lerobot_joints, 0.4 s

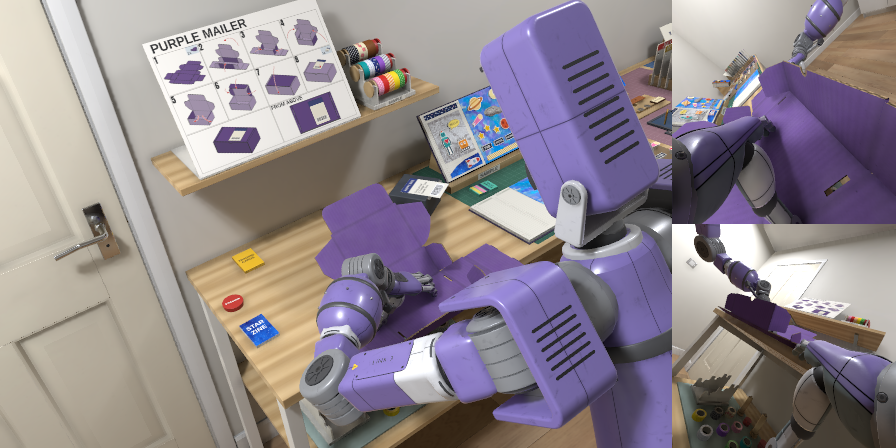R joints 11 18 23 85 113 -66 -103, 400 -267 718, 53 49 -69, 50 47 72, 96, tips 15 -36 106, 21 130 107, 4 130 108, -13 131 104. L joints 78 33 -62 91 77 -59 -48, 516 32 797, 16 -1 -99, -2 100 -1, 96, tips 15 37 106, 21 -130 107, 4 -130 108, -12 -131 104. Torso joints 397. Base. Camera -283 614 1736, 72 -40 -56, -55 -83 -12
{"right_j1.pos": 11.4, "right_j2.pos": 18.4, "right_j3.pos": 22.6, "right_j4.pos": 84.9, "right_j5.pos": 112.8, "right_j6.pos": -66.1, "right_j7.pos": -102.5, "right_grip.pos": 100, "right_thumb_x.pos": 15.3, "right_thumb_y.pos": -36.1, "right_thumb_z.pos": 105.7, "right_index_x.pos": 21.2, "right_index_y.pos": 129.6, "right_index_z.pos": 106.5, "right_middle_x.pos": 4.0, "right_middle_y.pos": 130.5, "right_middle_z.pos": 107.7, "right_ring_x.pos": -12.6, "right_ring_y.pos": 130.9, "right_ring_z.pos": 104.2, "left_j1.pos": 78.3, "left_j2.pos": 33.2, "left_j3.pos": -62.4, "left_j4.pos": 91.4, "left_j5.pos": 77.1, "left_j6.pos": -59.1, "left_j7.pos": -48.2, "left_grip.pos": 100, "left_thumb_x.pos": 15.1, "left_thumb_y.pos": 36.9, "left_thumb_z.pos": 105.5, "left_index_x.pos": 21.1, "left_index_y.pos": -129.8, "left_index_z.pos": 106.8, "left_middle_x.pos": 4.0, "left_middle_y.pos": -130.4, "left_middle_z.pos": 107.8, "left_ring_x.pos": -12.5, "left_ring_y.pos": -130.9, "left_ring_z.pos": 104.3, "t1.pos": 397.5, "forward.pos": 0.0, "left.pos": 0.0, "turn_left.pos": 0.0}

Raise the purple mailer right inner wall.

{"right_j1.pos": 12.2, "right_j2.pos": 25.7, "right_j3.pos": 21.0, "right_j4.pos": 95.0, "right_j5.pos": 109.8, "right_j6.pos": -65.3, "right_j7.pos": -88.5, "right_grip.pos": 100, "right_thumb_x.pos": 15.2, "right_thumb_y.pos": -36.1, "right_thumb_z.pos": 105.7, "right_index_x.pos": 21.2, "right_index_y.pos": 129.6, "right_index_z.pos": 106.5, "right_middle_x.pos": 4.0, "right_middle_y.pos": 130.6, "right_middle_z.pos": 107.7, "right_ring_x.pos": -12.7, "right_ring_y.pos": 130.9, "right_ring_z.pos": 104.5, "left_j1.pos": 78.0, "left_j2.pos": 32.9, "left_j3.pos": -62.9, "left_j4.pos": 90.5, "left_j5.pos": 77.0, "left_j6.pos": -59.1, "left_j7.pos": -48.8, "left_grip.pos": 100, "left_thumb_x.pos": 16.0, "left_thumb_y.pos": 33.9, "left_thumb_z.pos": 108.2, "left_index_x.pos": 21.0, "left_index_y.pos": -128.8, "left_index_z.pos": 107.8, "left_middle_x.pos": 6.0, "left_middle_y.pos": -126.2, "left_middle_z.pos": 110.5, "left_ring_x.pos": -12.1, "left_ring_y.pos": -131.5, "left_ring_z.pos": 104.3, "t1.pos": 397.2, "forward.pos": 0.2, "left.pos": 0.0, "turn_left.pos": 0.0}
